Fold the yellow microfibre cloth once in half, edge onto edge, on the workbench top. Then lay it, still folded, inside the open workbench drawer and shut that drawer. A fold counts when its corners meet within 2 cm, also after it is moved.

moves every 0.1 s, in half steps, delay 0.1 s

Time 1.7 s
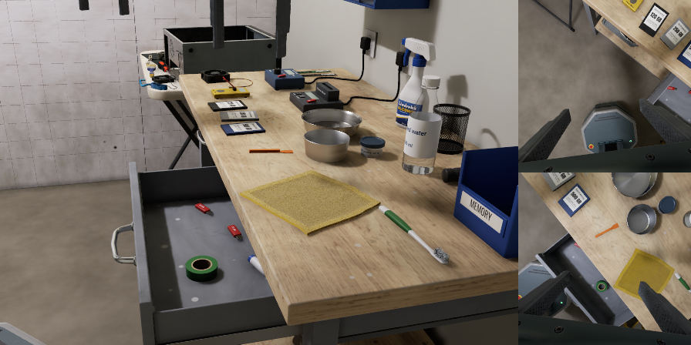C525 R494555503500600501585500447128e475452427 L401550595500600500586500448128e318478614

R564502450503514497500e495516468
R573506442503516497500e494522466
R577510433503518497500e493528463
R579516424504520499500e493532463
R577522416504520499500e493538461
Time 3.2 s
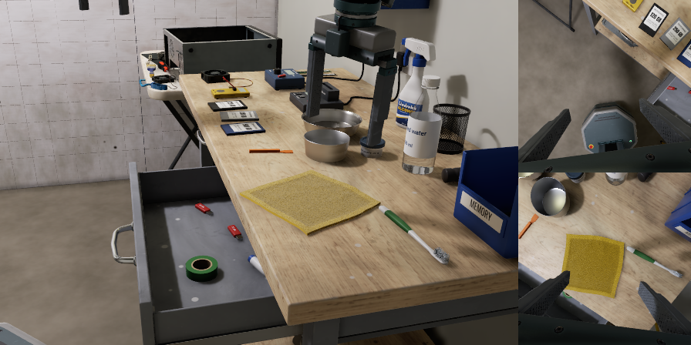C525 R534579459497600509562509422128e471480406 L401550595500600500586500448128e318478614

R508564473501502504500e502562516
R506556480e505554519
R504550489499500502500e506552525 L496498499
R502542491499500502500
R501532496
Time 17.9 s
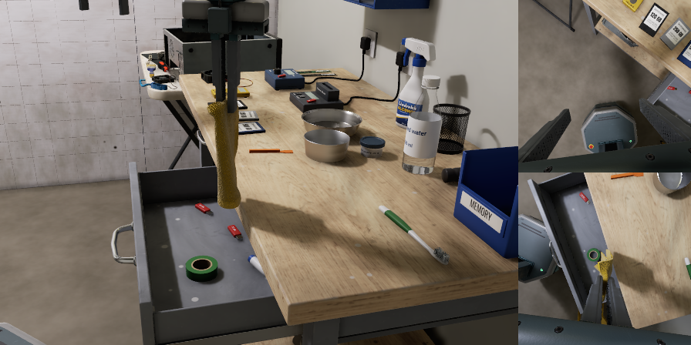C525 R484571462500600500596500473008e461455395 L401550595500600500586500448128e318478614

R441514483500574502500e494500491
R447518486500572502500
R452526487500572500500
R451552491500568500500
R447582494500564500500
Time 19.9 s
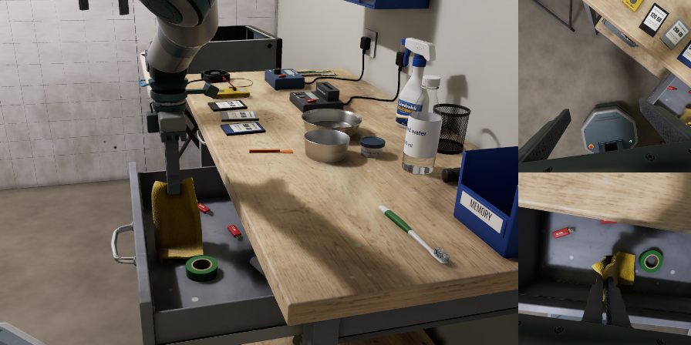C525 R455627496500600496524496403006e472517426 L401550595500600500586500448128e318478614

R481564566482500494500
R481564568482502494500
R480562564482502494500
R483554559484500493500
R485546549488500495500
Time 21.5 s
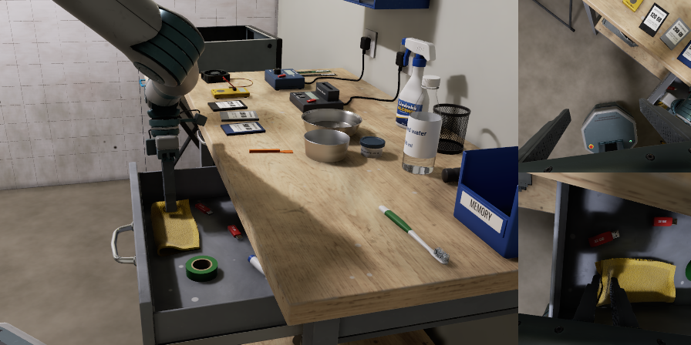C525 R449651521506597475523474406020e460545464 L401550595500600500586500448128e318478614

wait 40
R498498500500500500522
hold
hold
hold
hold
hold
R497470503509500502505
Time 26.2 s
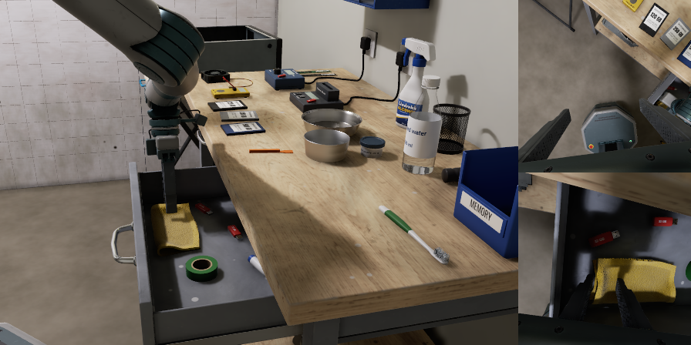C525 R449651521506597475523474406042e460545464 L401550595500600500586500448128e318478614

R497444505517500504515e528464463
R505420495522500505500
R509412479522500505511
R519410460517500504500
R524412445515500505511
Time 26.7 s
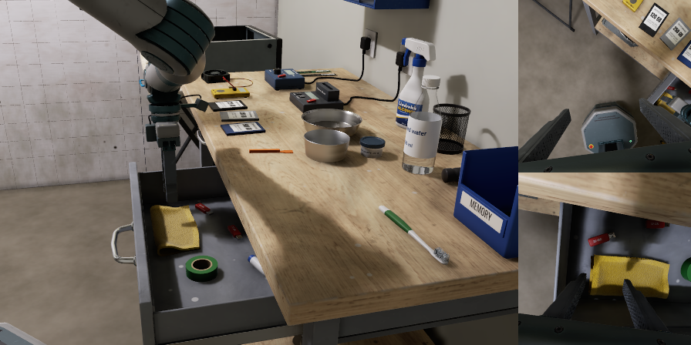C525 R450640520503599485523485404068e465538454 L401550595500600500586500448128e318478614

R530414435513500503500
R531414431513500503511
R531414433511500504500
R528418436511500504500
R518442457
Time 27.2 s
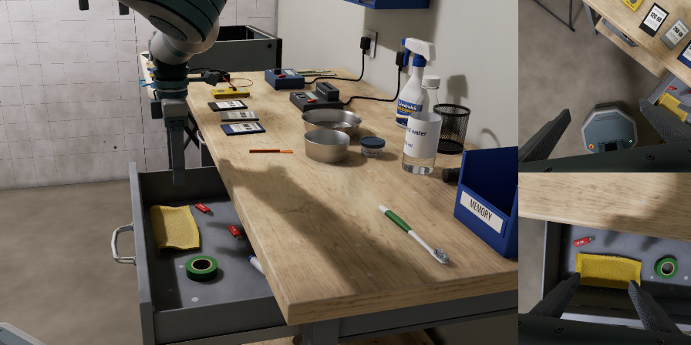C525 R456621507501600496524496403090e472521433 L401550595500600500586500448128e318478614

hold
R501490494
hold
R500498498500500500500
hold
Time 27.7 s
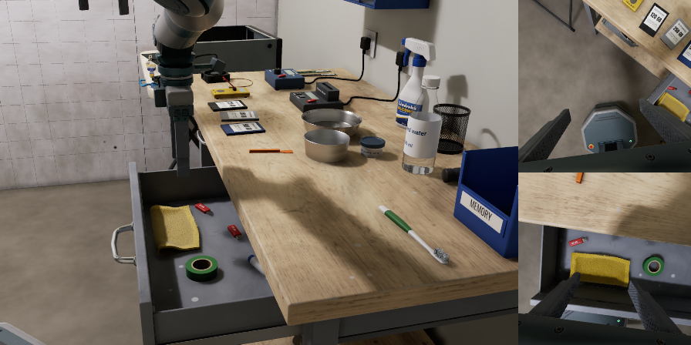C525 R459614502500600500524500403090e473512425 L401550595500600500586500448128e318478614

hold
R461502472500500500481
R425504444500500500461
R395508420
R389506413500500500481
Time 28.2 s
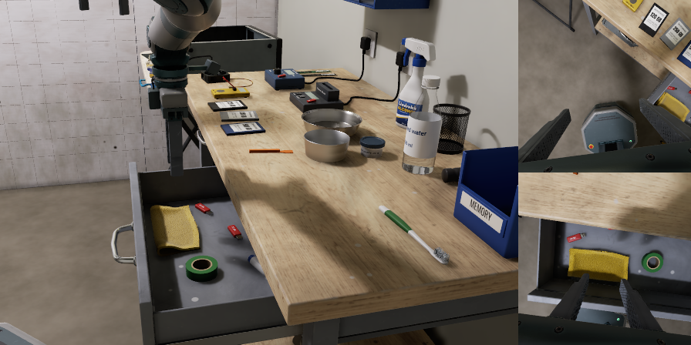C525 R454615498500600500524500403051e473512423 L401550595500600500586500448128e318478614

R389508413e490494467
R391510415500500500478e490500474
R396524416
R403542420
R424572432501500496500
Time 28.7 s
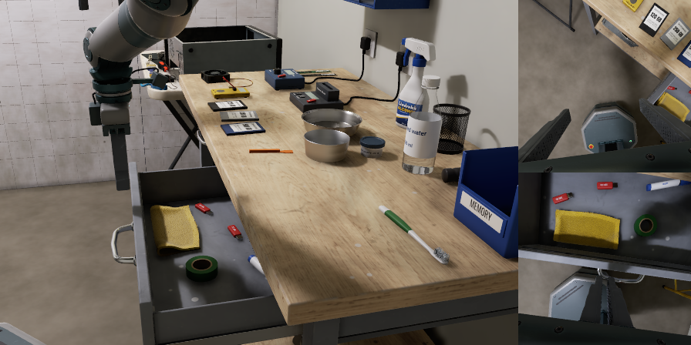C525 R431618480501600500524500403010e470511415 L401550595500600500586500448128e318478614

R448596445502500491500
R472616459504500489500
R493620471504500489500
R519600485504500489500
R543568498503500487500
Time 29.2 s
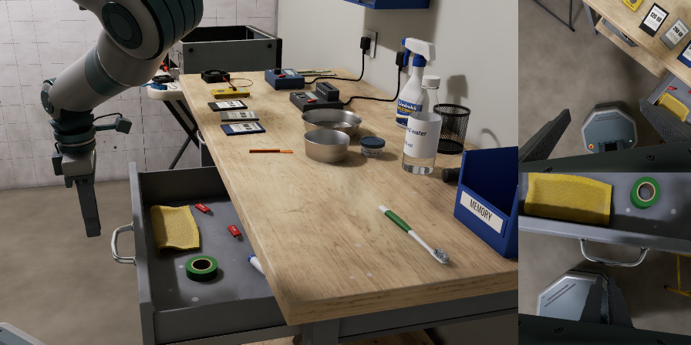C525 R421638468506600502524500403010e463525413 L401550595500600500586500448128e318478614

R564534511503500485500
R578512518503500485500e511490512
R599500526504500481500
R620498531505500478500
R623498533505500478500
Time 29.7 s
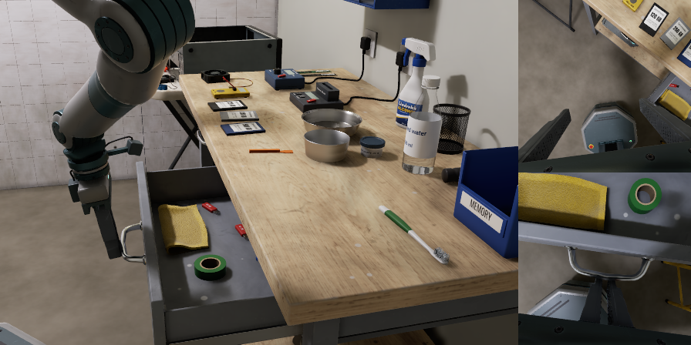C525 R432647469515599503524500403010e462528415 L401549595500600500586500448128e318478614

R625496532507500478500
R622494531507500476500
R622494531507500476500
R620492531507500476500
R622490531507500476500
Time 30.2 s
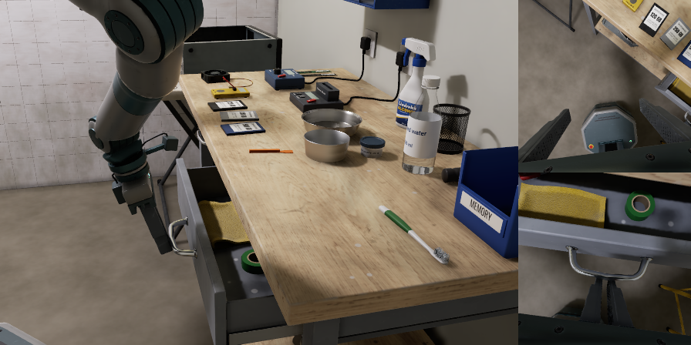C525 R456648475529595507524500403010e464525416 L401550595500600500586500448128e318478614

R622490531507500476500e510494516
R618488532505500476500
R603488527504500481500
R583486521502500483500
R568486517503500487500
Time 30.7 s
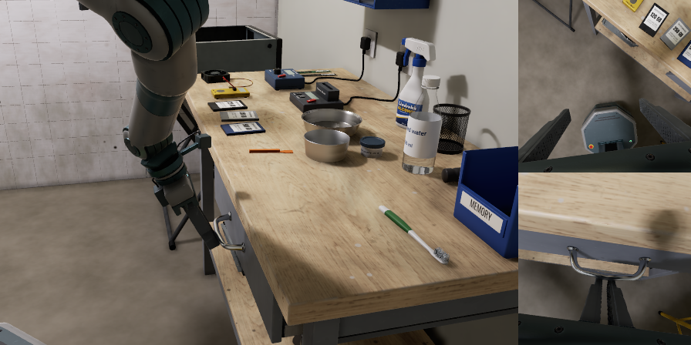C525 R479648481543590510524500403010e466525418 L401550595500600500586500448128e318478614

R557486515504500489500
R544486512
hold
hold
hold
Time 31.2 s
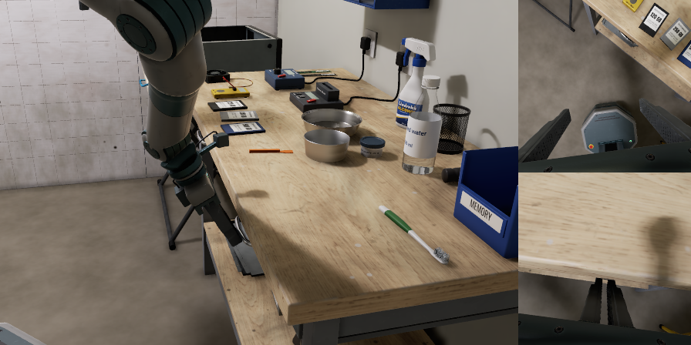C525 R488648483547588512524500403010e466525419 L401550595500600500586500448128e318478614

R483482496500500498506
R456478490500500500515
R430472482499500502500
R415474479499500506528
R408464477498500511500
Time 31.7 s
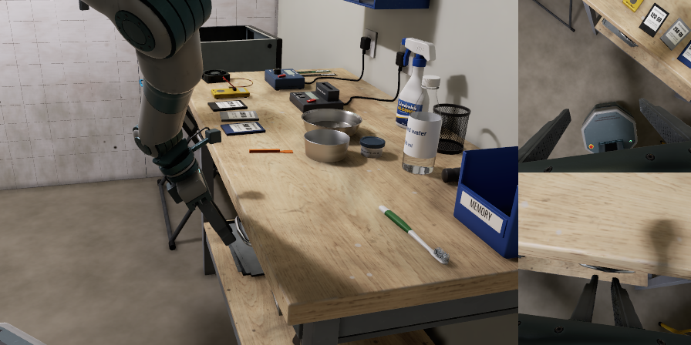C525 R483645482547588512524500403025e466524418 L401550595500600500586500448128e318478614

R404456476497500513527
R399448474495500515500
R404448477495500515500
R432460483
hold
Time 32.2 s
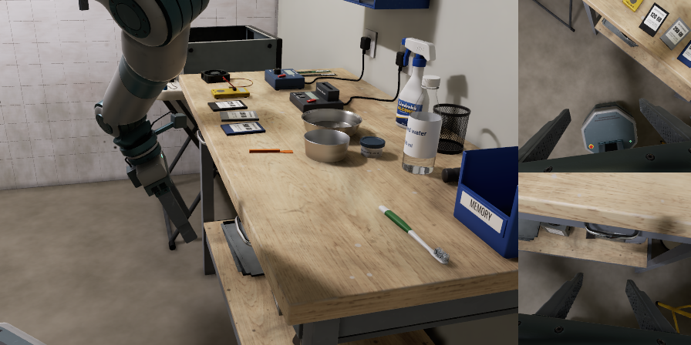C525 R463636477538592510524500403080e466519413 L401550595500600500586500448128e318478614

hold
hold
hold
hold
hold
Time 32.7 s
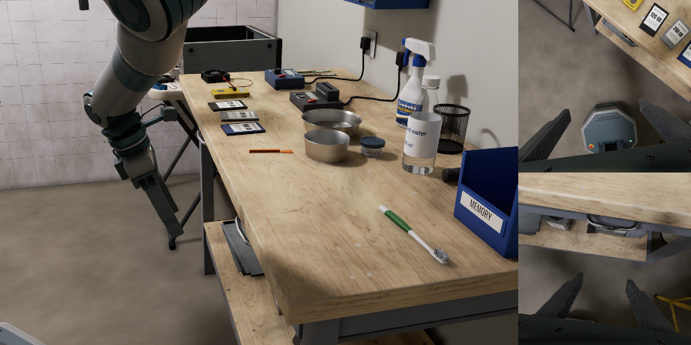C525 R459634476536593509524500403080e466518412 L401550595500600500586500448128e318478614

R498498500
hold
hold
hold
hold
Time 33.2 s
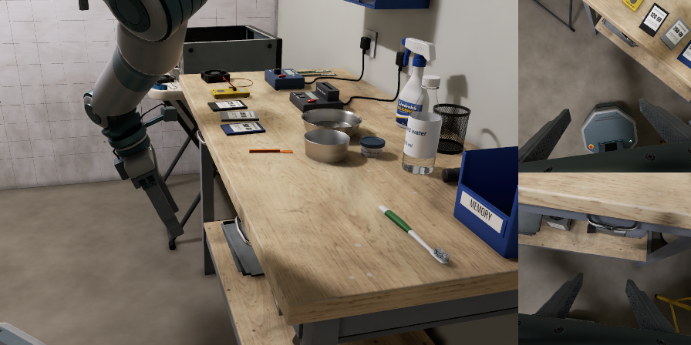C525 R459634476536593509524500403080e466518412 L401550595500600500586500448128e318478614

hold
hold
hold
hold
hold
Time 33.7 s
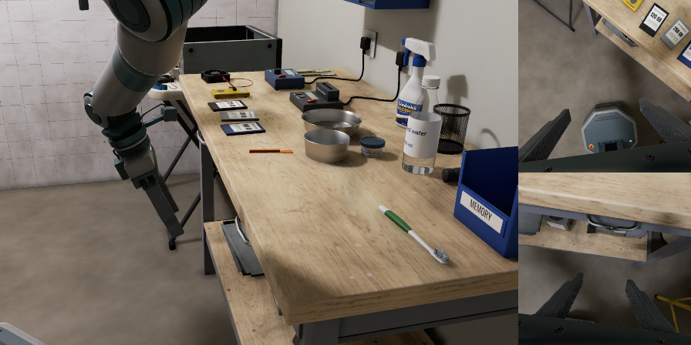C525 R459634476536593509524500403080e466518412 L401550595500600500586500448128e318478614

done
